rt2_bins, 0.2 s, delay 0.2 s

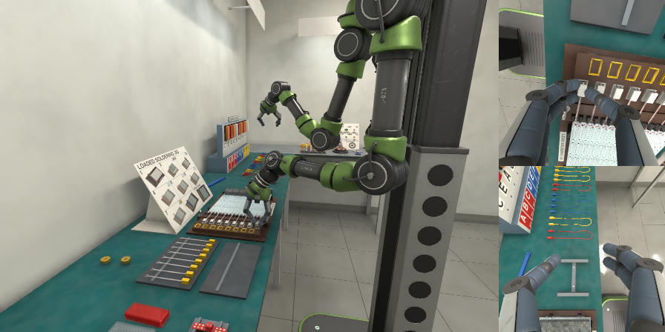R 446 -562 370, -1 -63 -78, -100 -7 7, 62, tips 0 -40 146, 12 39 146, -12 39 147. L 409 28 54, 0 0 -100, 100 5 0, 7, tips 0 13 145, 12 -11 146, -12 -12 147. Base. Camera 258 905 481, 20 -95 -24, -98 -20 0

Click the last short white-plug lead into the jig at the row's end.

0 128 128 128 128 128 128 129 128 128 128 128 128 128 128 128 128 128 128 124 128 128 128 255 128 128 128 128 128 128 128 128 128 128 128 128
